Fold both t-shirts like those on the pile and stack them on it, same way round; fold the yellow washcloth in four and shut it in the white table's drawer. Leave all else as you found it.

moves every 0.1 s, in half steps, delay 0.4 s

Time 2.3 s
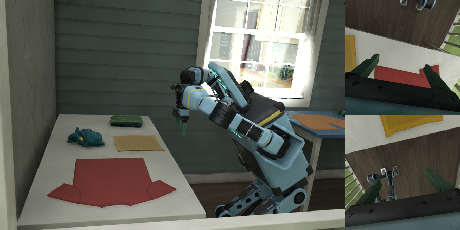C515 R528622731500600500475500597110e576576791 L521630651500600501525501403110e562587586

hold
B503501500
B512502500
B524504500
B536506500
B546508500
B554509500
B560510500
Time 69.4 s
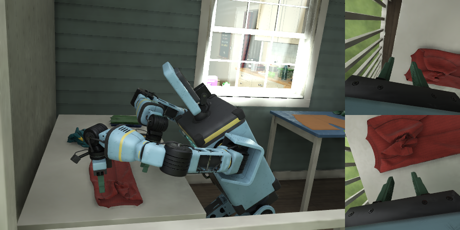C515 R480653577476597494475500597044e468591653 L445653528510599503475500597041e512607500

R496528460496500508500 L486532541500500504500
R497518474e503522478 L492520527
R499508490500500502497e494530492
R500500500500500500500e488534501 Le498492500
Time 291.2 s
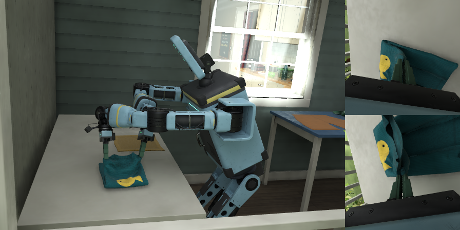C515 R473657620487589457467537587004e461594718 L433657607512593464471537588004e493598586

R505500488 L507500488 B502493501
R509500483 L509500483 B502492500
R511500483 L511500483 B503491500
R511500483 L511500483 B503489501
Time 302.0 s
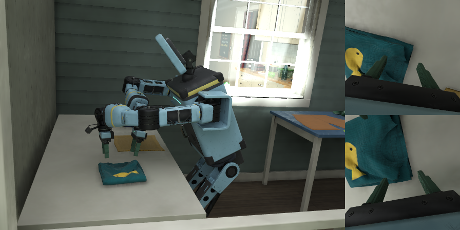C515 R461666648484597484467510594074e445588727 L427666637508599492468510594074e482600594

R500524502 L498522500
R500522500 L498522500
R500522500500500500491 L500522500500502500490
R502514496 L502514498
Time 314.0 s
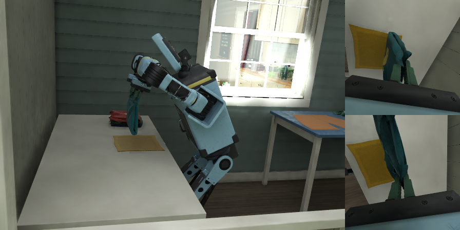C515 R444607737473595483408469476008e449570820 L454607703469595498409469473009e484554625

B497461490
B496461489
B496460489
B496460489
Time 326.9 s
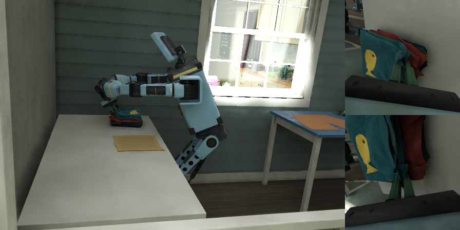C515 R405658855550586498414550487008e446603889 L409658819549586513414550490009e448602772

R488502499500502508500 L486500499500500508500
R482500497499502510500 L482500497499500510500
R476500497499500510500 L476500495499500512500
R472498498499500512500 L474500497499500512500
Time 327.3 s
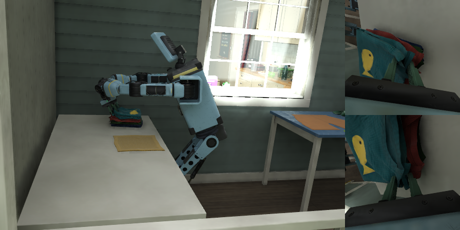C515 R402658854546589498412545486030e446602889 L407658819544589512411545490030e448601771

R472500496499500512500 L472498496499500512500
R472500496499500514500 L472498496497500512500
R474500496499500514500 L474500496497498512500
R474498497499502512500 L474500496499498514500
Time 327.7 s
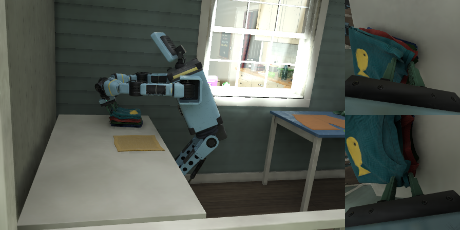C515 R399658854540592497409539486030e446601889 L403658818538592512408539490030e448600772

R474496496497502512500 L474496496499500514500
R476486493497500516500 L476486495499500516500e495478490
R478474497497500518500 L478474499497500518500e497470480
R478466499497502518500e498472536 L478466497497498518500e499470476
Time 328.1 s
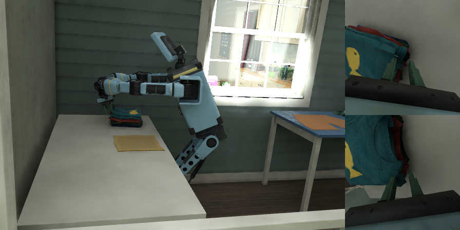C515 R393658853530595496406530486030e446600887 L397658818529595510405530489030e448599774

R482468497497502518500 L484468499497500516500
R496460498499500514500 L496462498499500514500
R514456503499500510500 L514456503499500512500
R524454505499500510500 L522452503499500510500
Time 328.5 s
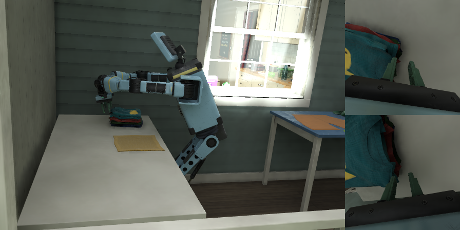C515 R387654852520598494403519486030e446598889 L392655817517598509402518488030e448595771

R524452505499500510500 L524454503499500510500
R524454503498502508500 L524454503498498508500e508462467
R522458503498502508500 L522456503500498508500e507460476
R514474501 L514474503500500504500e507478484
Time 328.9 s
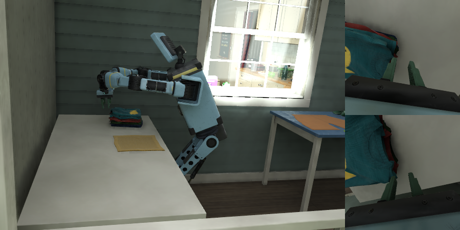C515 R386646852509599493401508487030e446592899 L391647817507599508401508488030e448588764

L504492502
R500502500
L498500500
hold
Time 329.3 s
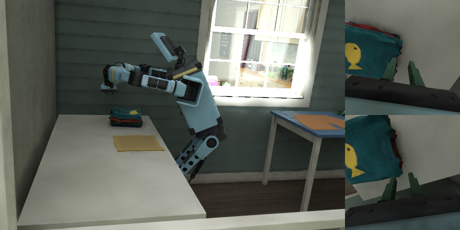C515 R392637853501600492401500487030e448587909 L396637817500600507401501487030e450580757

hold
hold
L500498500
hold
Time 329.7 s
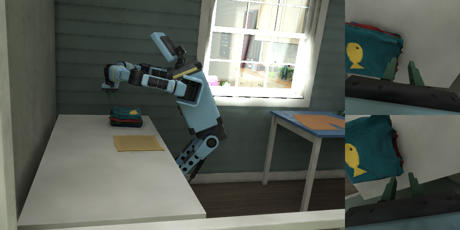C515 R392636853501600491401500487030e448586910 L397636818499600507401500487030e450580756

hold
hold
R496502500 L496504492
R492506502502502500500 L491506482498502500500
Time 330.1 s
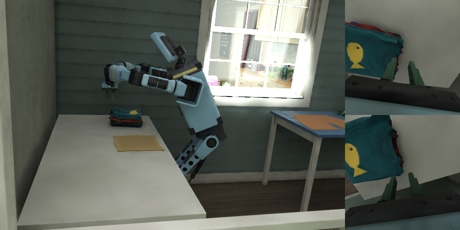C515 R392635853501600491401500487030e448586910 L397635818499600507401500487030e450580757

R488508503504504500500 L486508471496504500500
R486510505504504500503 L484510465496504500503
R484512505504504502500 L480512459498504500500
R482512507506506502500 L477512453496506498500
R482512507506506502500 L477512451496506498500
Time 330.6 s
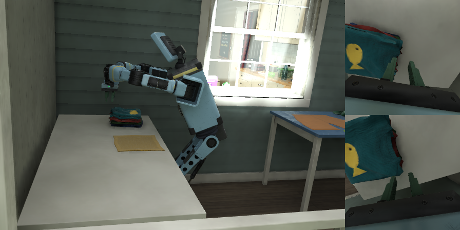C515 R391636853501600492401500488030e448586909 L396636816499600507401500488030e450580756

R482514507506506500500 L479514453496506500504
R484512507504506500500 L480512457496506500500
R486510505504504500500 L482510463496504500500
R488508505504502502500 L486508471496504500500
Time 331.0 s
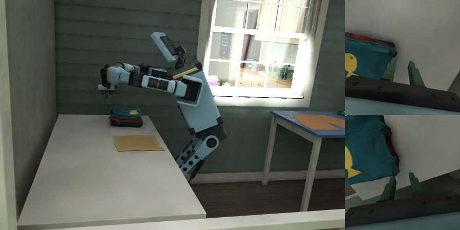C515 R388638854500600495400500492033e447587906 L392638807500600504400500491030e450582753

R490508505502502502500 L489508477e500500498
Re500494494 L493504488e500496500
hold
hold
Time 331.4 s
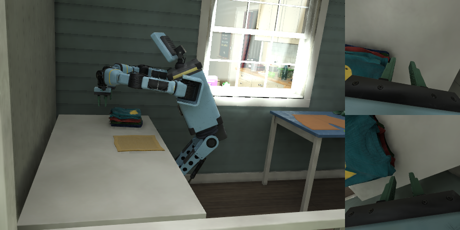C515 R385641856500600499400500496033e447588902 L387641798500600501400500495034e450584752

hold
hold
hold
hold
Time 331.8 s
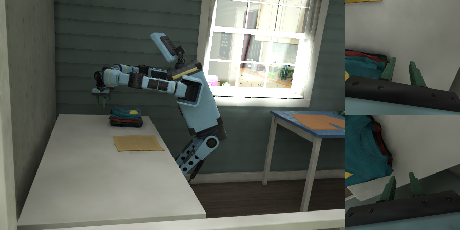C515 R383642856500600500400500496033e447588901 L386642795500600500400500497034e450584751

L500502500
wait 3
B499501501
B498504502
B496508504
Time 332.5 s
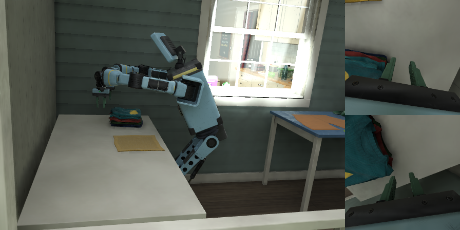C515 R383642856500600500400500496033e447588901 L386642795500600500400500496034e450584751

B494513507
B491518510
B489523512
B488526513
B487529515
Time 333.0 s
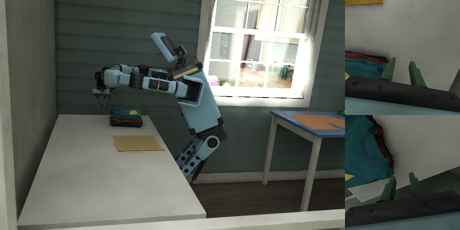C515 R384642853500600500400500496033e447588899 L387642792500600500400500496034e451584749

B485531517
B483534518
B482536519
B482537519
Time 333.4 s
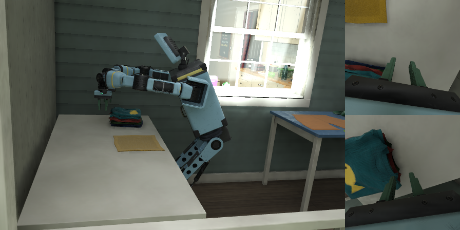C515 R389642837500600500400500492033e449588887 L394642776500600500400500492034e458584737

B482537520
B482537520
B482537520
B483536519
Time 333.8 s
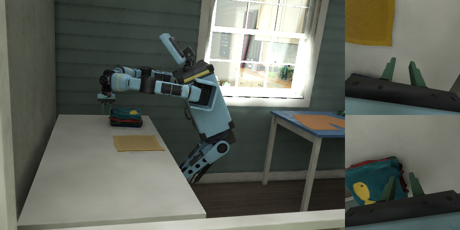C515 R396642813500600500401500486033e454588867 L405642752500600500401500486034e471584718

B484534518
B485531516
B486529515
B487526514
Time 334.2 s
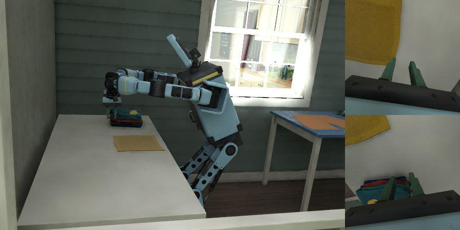C515 R406642788500600500402500480033e460588845 L418642728500600500402500480034e486584698

B489523512
B491519510
B493514508
B495510505
